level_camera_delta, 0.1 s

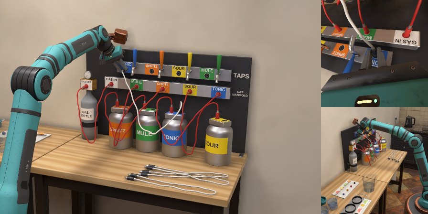R -179 332 2101, 50 74 44, -86 40 31, 15. Camera 1493, 1 24 97, 100 -3 0

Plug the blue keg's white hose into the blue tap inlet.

R500501500500500500485
